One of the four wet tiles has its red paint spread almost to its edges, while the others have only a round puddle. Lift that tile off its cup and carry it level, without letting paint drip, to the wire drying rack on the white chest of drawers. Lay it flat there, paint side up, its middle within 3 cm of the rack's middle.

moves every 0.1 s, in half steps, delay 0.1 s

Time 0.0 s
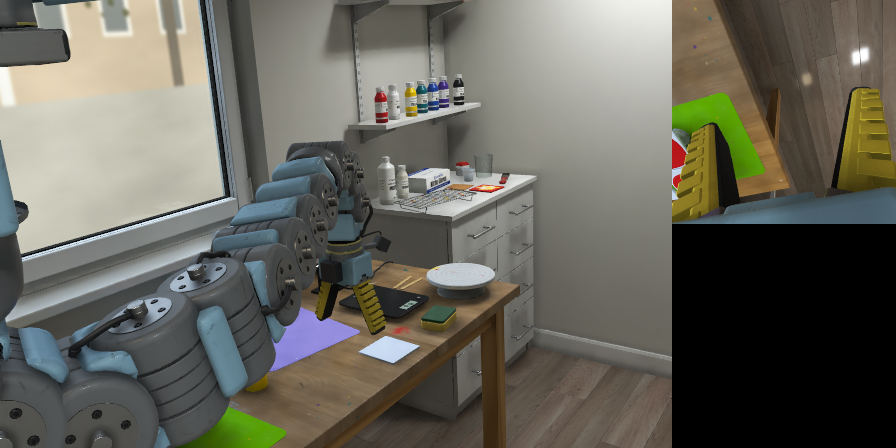C514 R494610510500600500576500435092e480542455

hold
B501500502
B505500506
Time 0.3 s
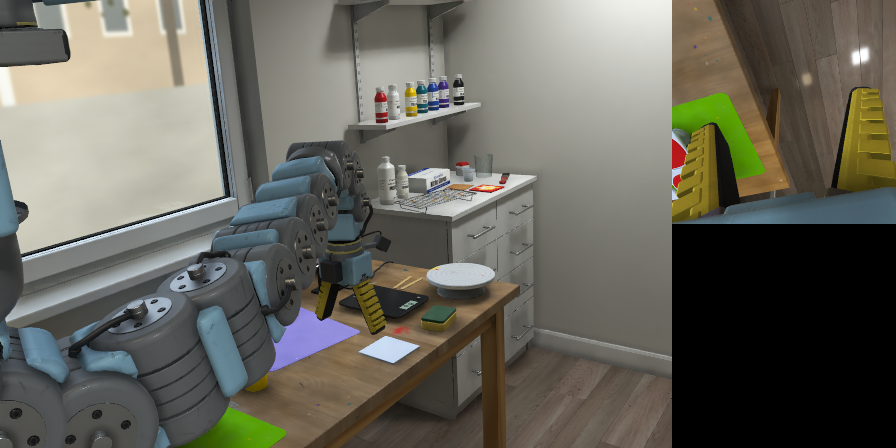C514 R494610510500600500576500435092e480542455

B511500513
B517500519
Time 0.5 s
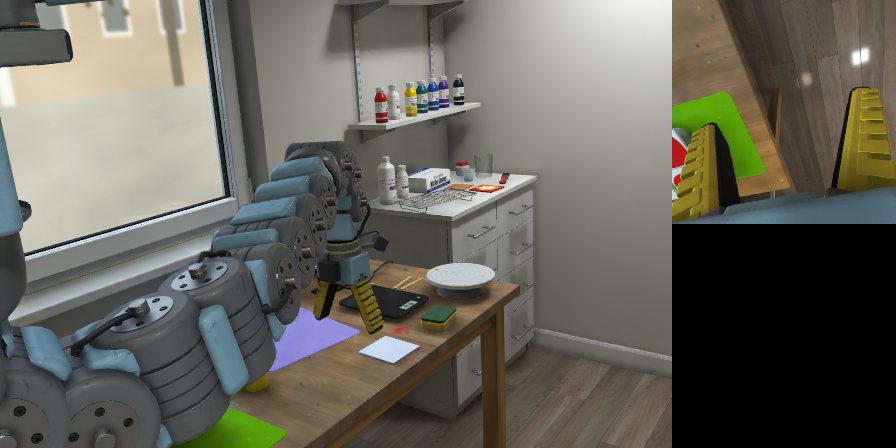C514 R492611514500600500577500436092e480542458

B523500525
B528499531
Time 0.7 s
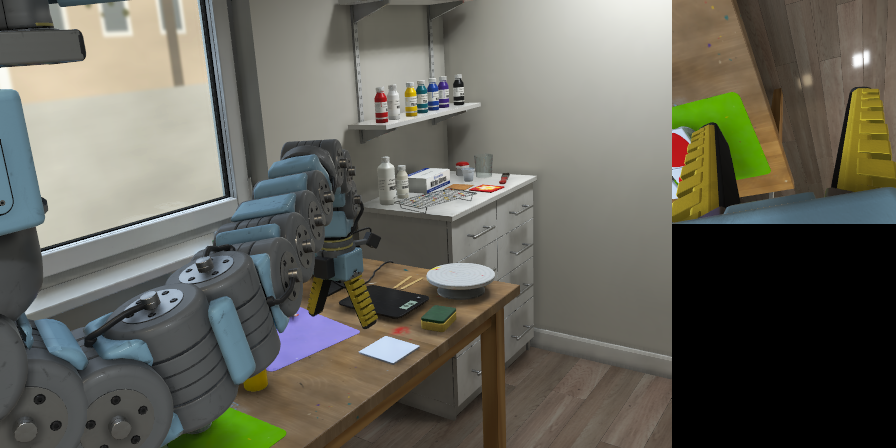C514 R489611521500600500579500439092e478542465

B533498537
B539498543
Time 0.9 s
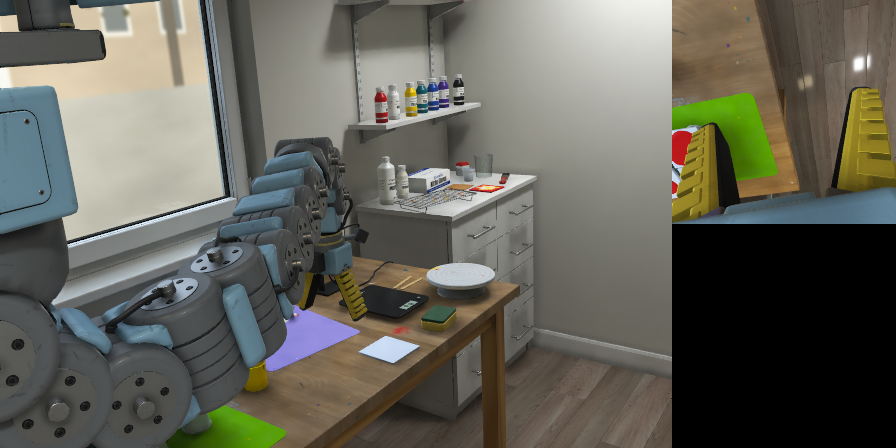C514 R483611530500600500583500444092e476542474

B544496548
B549493552
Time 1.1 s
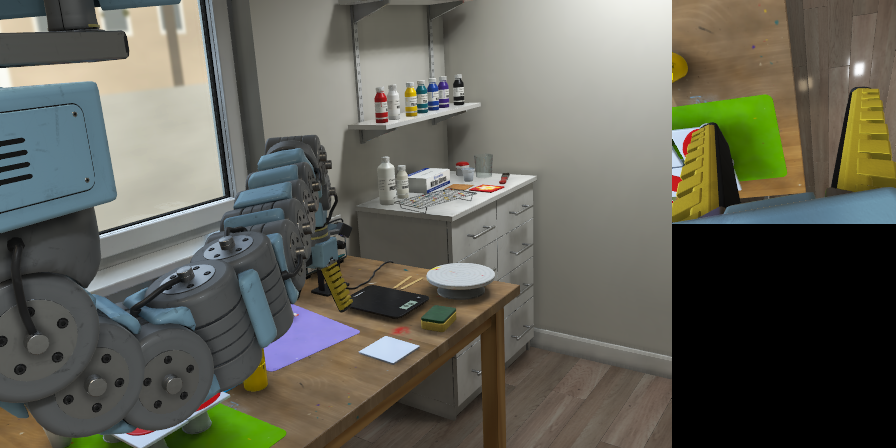C514 R476610543500600500586500450092e472542486

B553491556
B557488560
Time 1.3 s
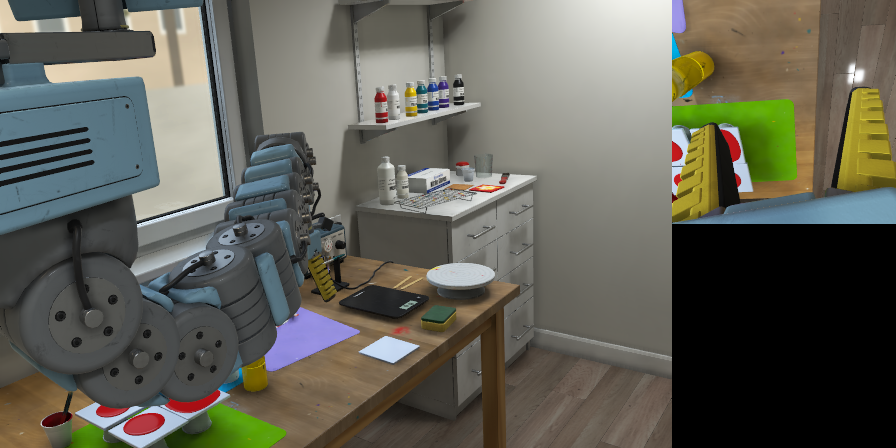C514 R467611556500600500590500457092e468542499

B560484563
B562480565
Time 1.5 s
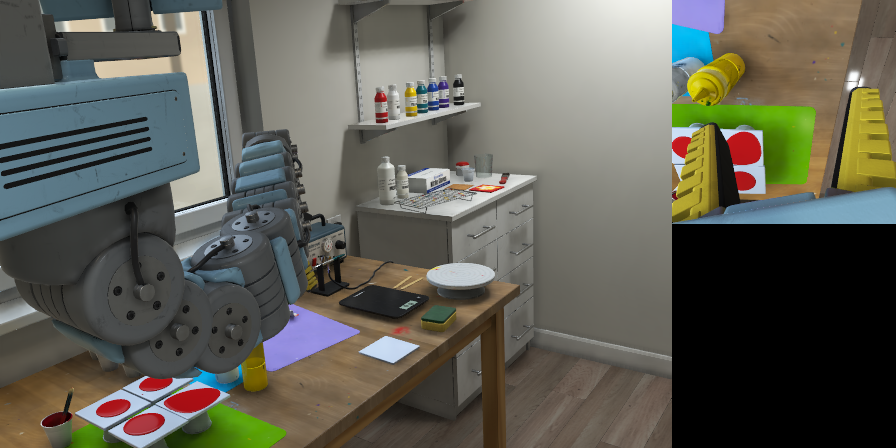C514 R457611570500600500594500466092e463542514

B564476567
B565473569
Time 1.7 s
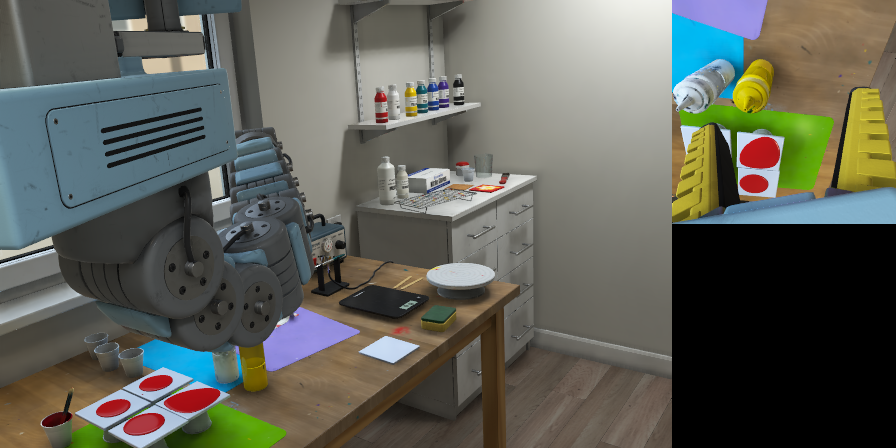C514 R449610580500600500596500473092e461542521

B564469570
B562465571
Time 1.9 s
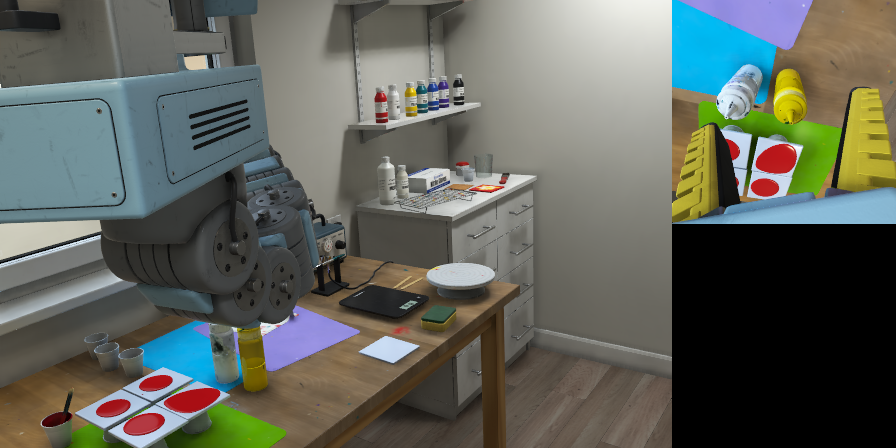C514 R434610595500600500599500487092e453542541

B560462570
B557459569
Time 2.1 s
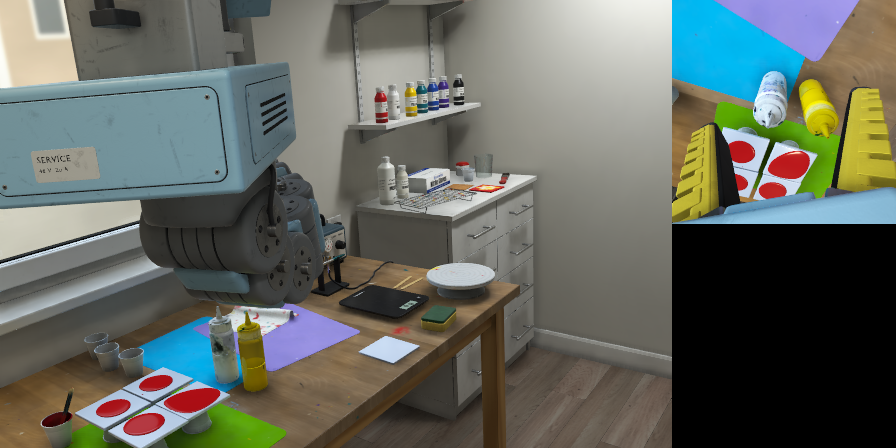C514 R423610604500600500600500498092e447542552

B554457568
B550456566
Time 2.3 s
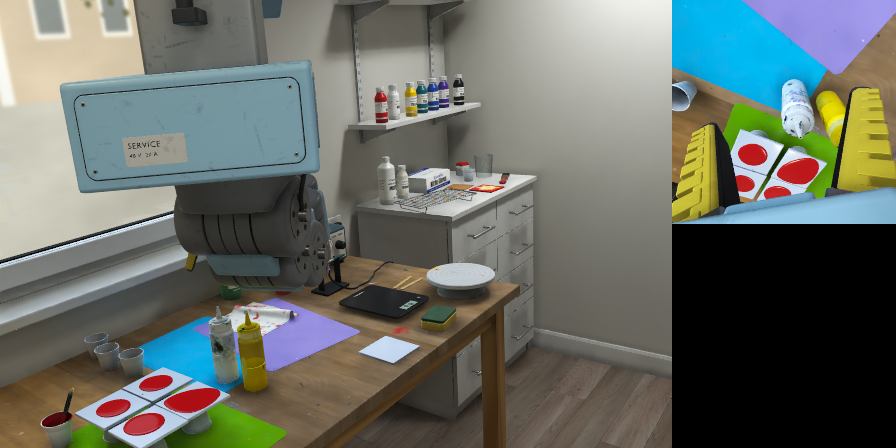C514 R413611611500600500600500508092e442542562

B544456563
B539457560
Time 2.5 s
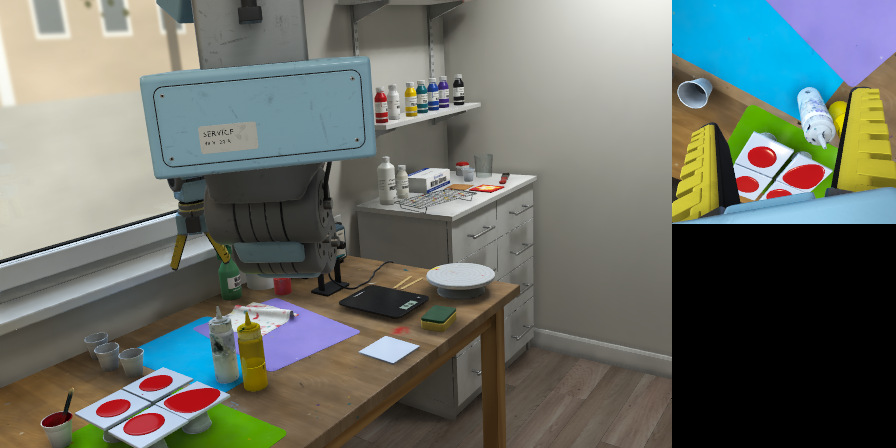C514 R403610615500600500598500518092e437542569

B535458556
B530460552
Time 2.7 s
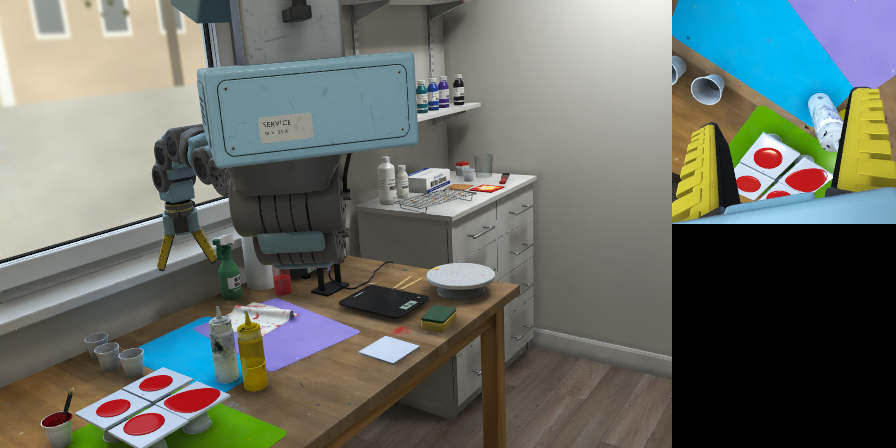C514 R395610617500600500596500526092e433542574

B525463548
B521467543
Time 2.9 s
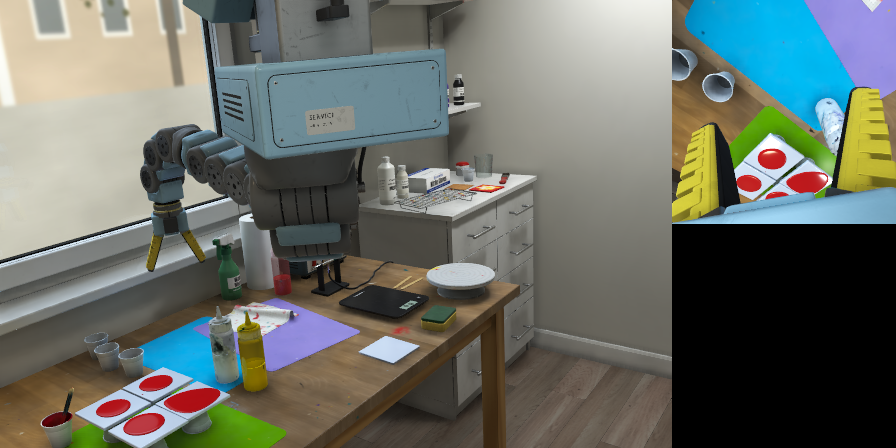C514 R389610617500600500594500534092e430542578

B518471538
B514475533
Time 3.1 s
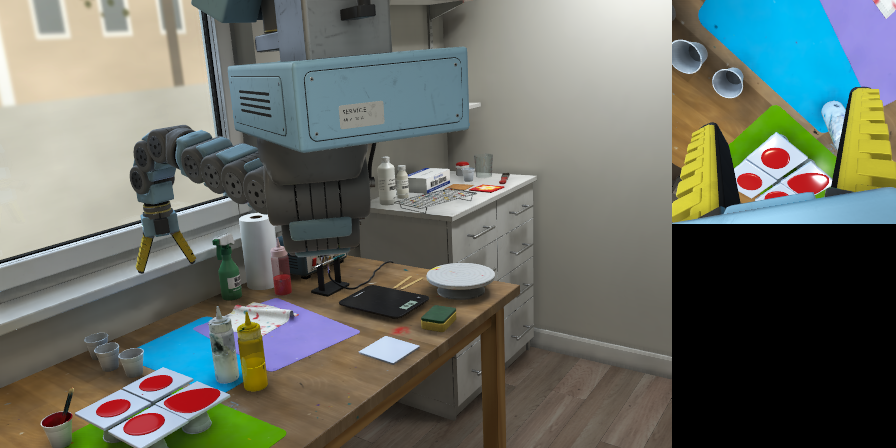C514 R384610617500600500592500539092e427542579

B510480527
B507485520
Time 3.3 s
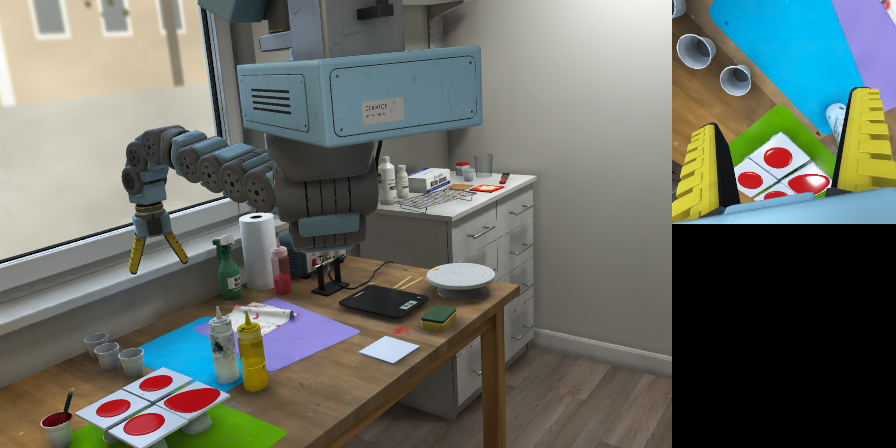C514 R380610615500600500590500543092e425542580

B505489514
B503494507
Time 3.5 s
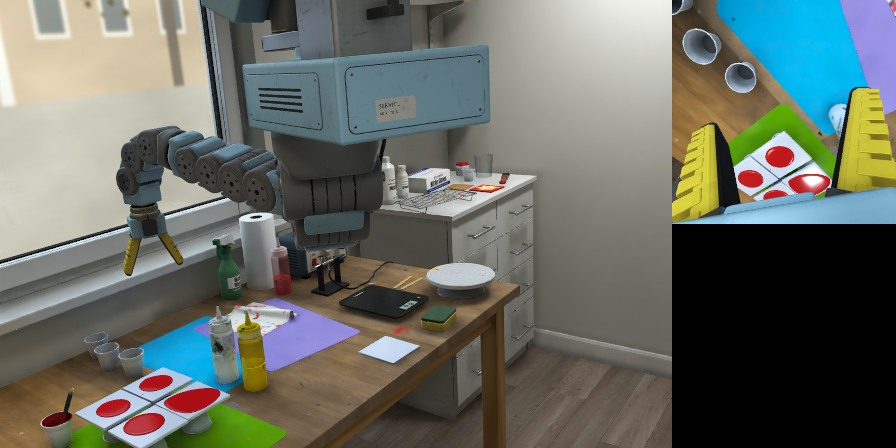C514 R378610614500600500589500545092e424542581

B501497503
B501496505
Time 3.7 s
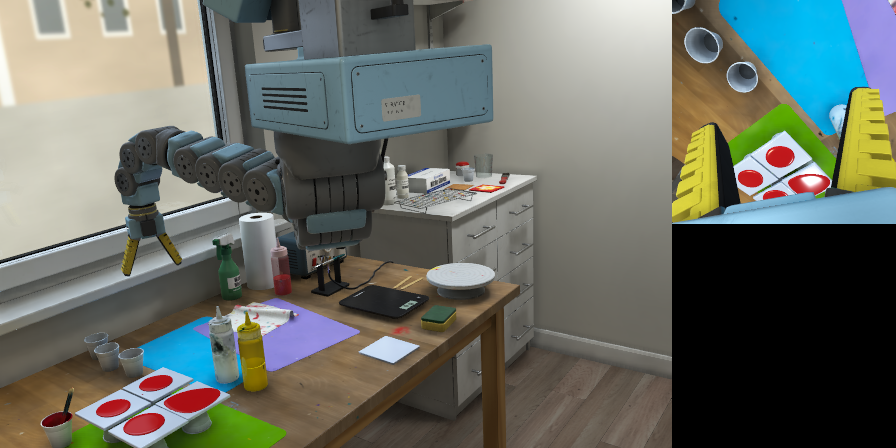C514 R378610614500600500589500546092e424542581

B504491511
B506486518
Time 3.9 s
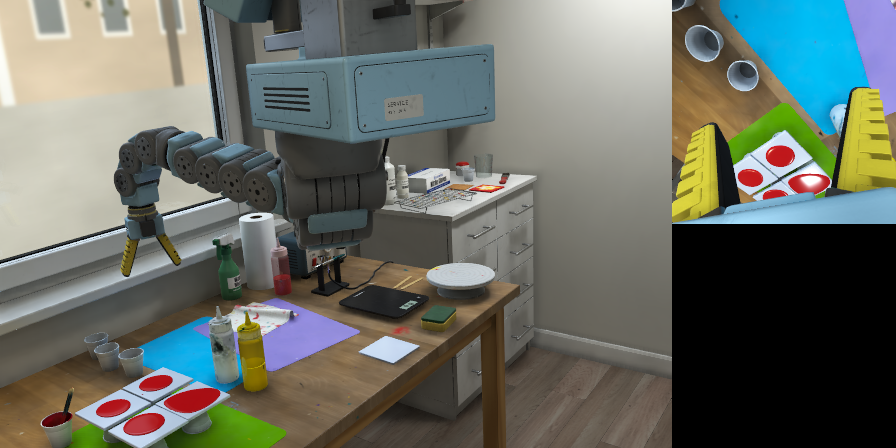C514 R377611614500600500589500546092e424542581

B508480524
B510475530
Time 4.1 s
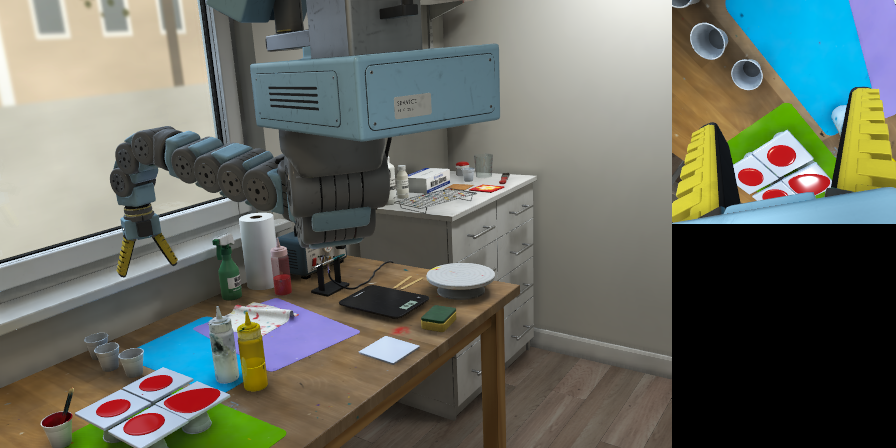C514 R374611612500600500587500550092e422542581

B511469536
B512464542
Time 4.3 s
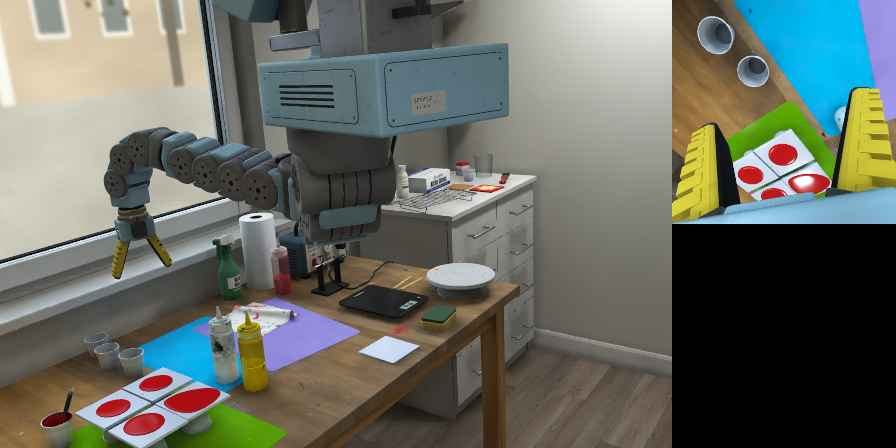C514 R371610610500600500584500555092e420542582

B513459547
B512454551
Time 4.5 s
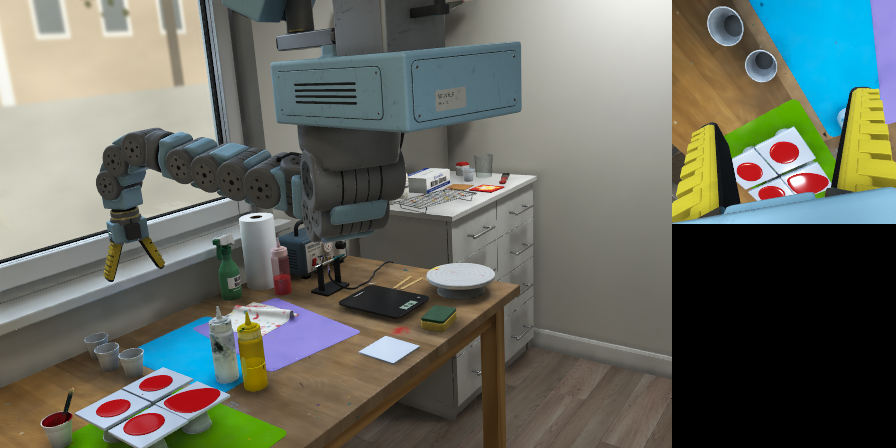C514 R367610607500600500580500560092e418542582

B511448555
B511444558
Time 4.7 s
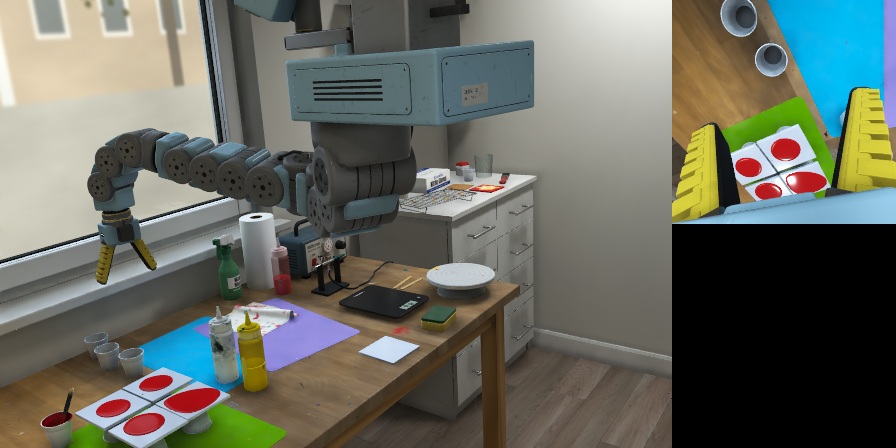C514 R365610604500600500576500565092e418542582

B509440562
B506436565
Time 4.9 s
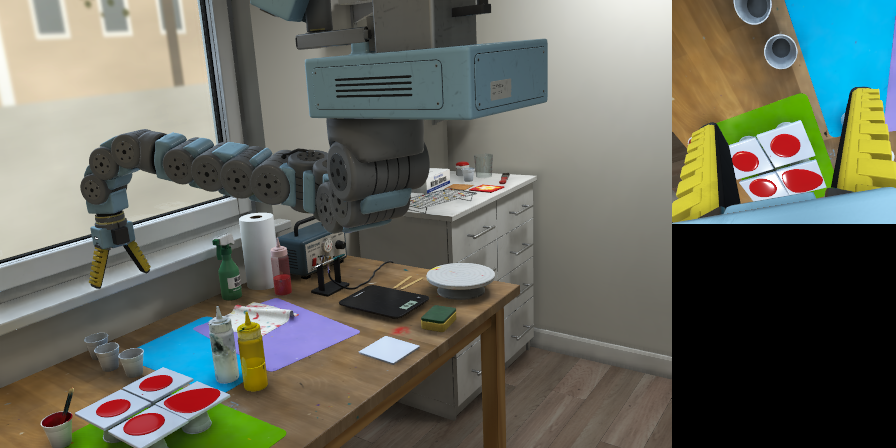C514 R363610597500600500568500574092e417542581

B503432567
B499429568
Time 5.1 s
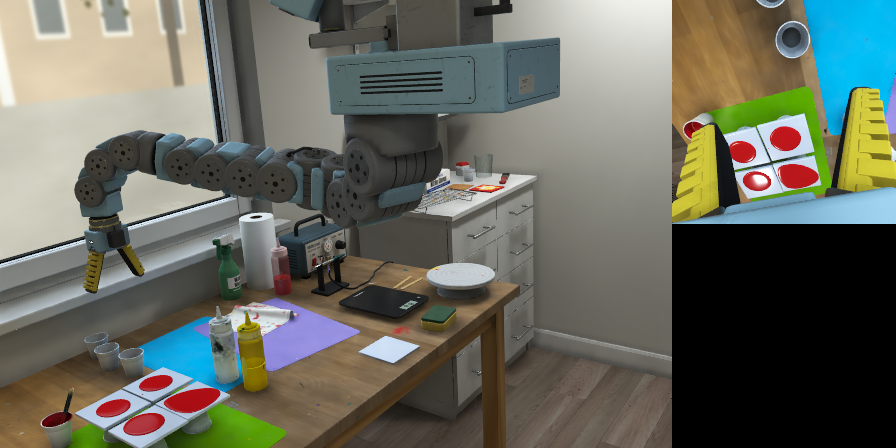C514 R363610590500600500560500580092e419542580

B496428570
B493429570
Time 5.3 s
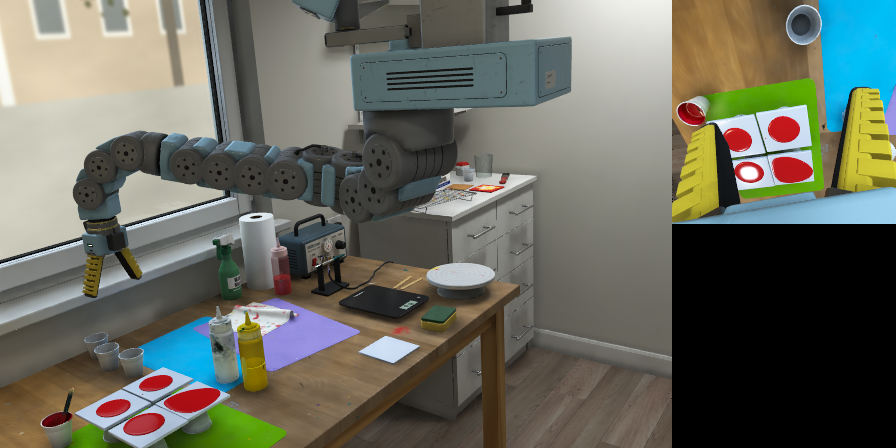C514 R366611583500600500551500586092e422542579

B488429570
B484431569
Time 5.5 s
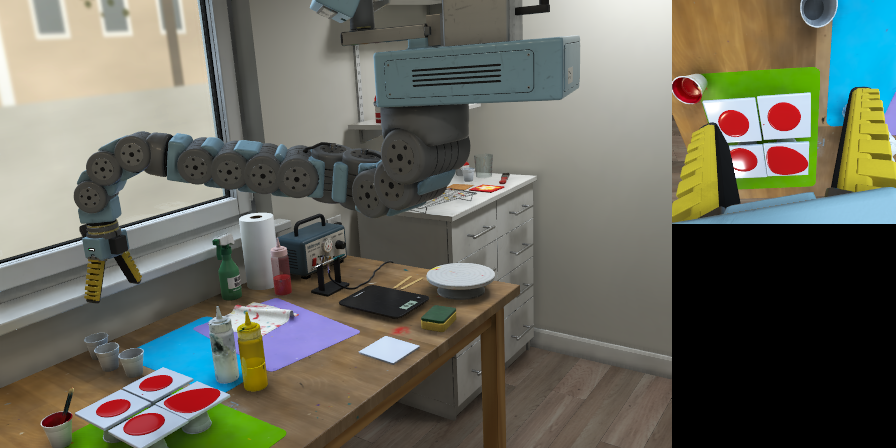C514 R370610574500600500541500591092e427542576

B481433568
B479437566
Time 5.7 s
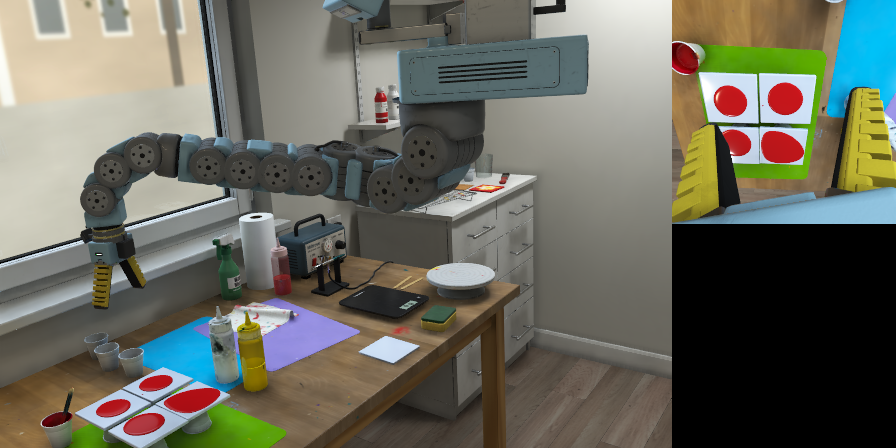C514 R377610565500600500532500595092e433542573

B477441564
B475445561
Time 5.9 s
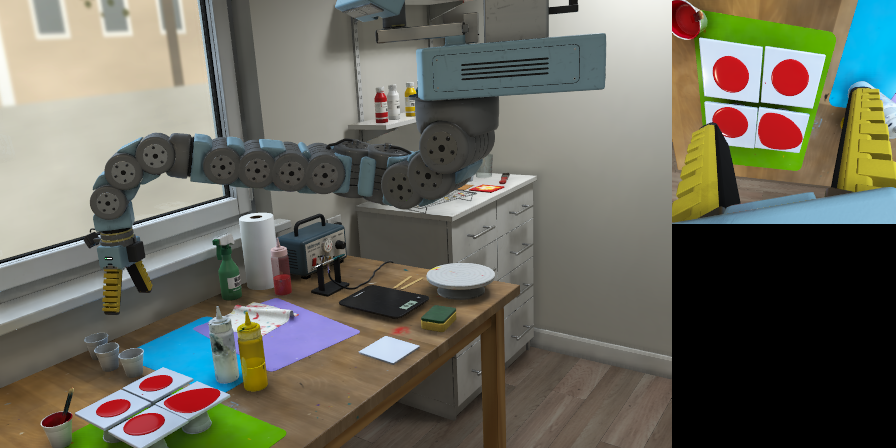C514 R383610558500600500524500597092e436542571

B474450558
B474456554
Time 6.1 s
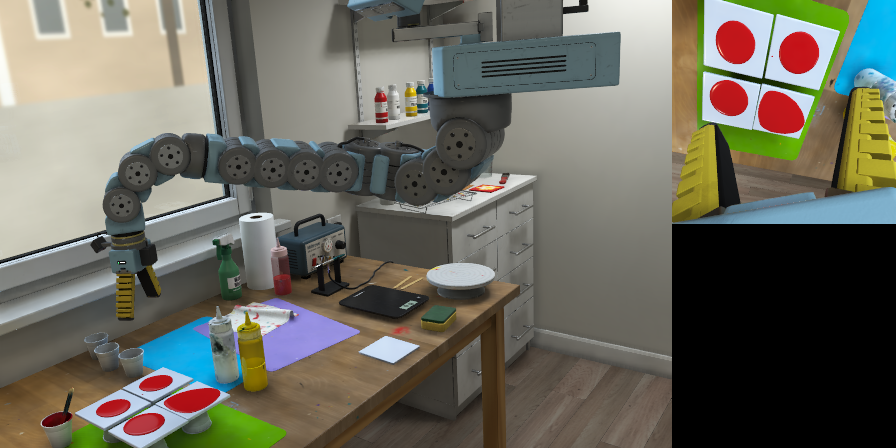C514 R394610548500600500513500599092e447542566

B475462549
B477466544
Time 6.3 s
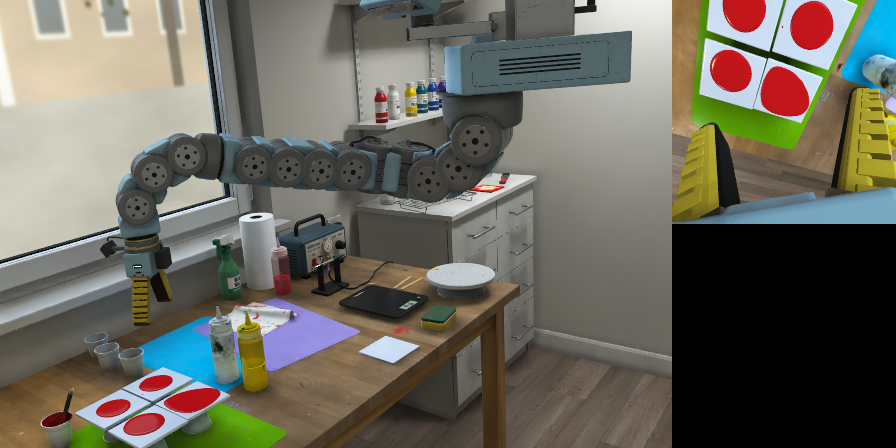C514 R400610542500600500507500600092e451542565

B479471539
B481477534
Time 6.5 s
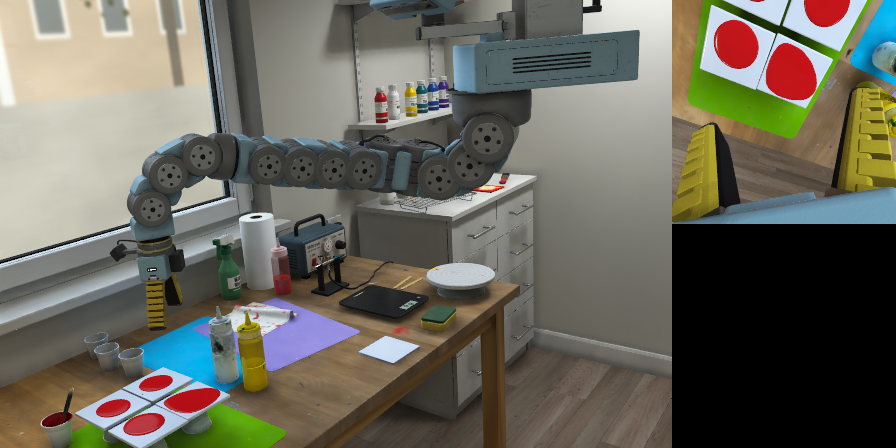C514 R410610535500600500499500600092e460542560

B484482528
B487485522
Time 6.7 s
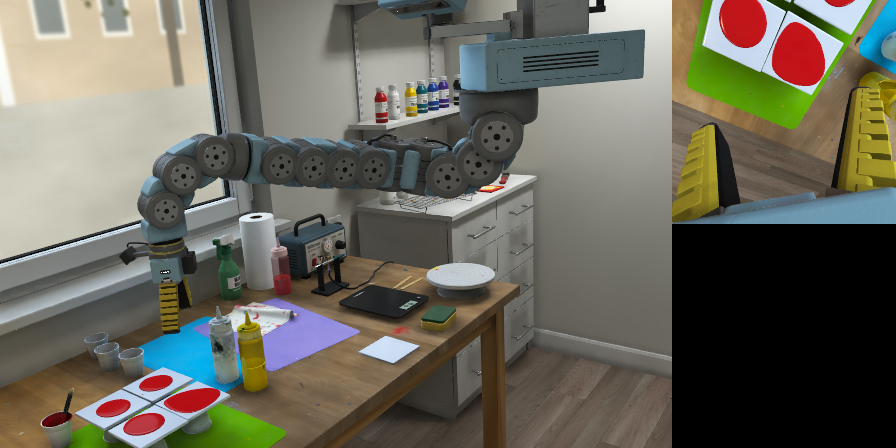C514 R416611530500600500495500600092e465542558

B491489516
B494494509
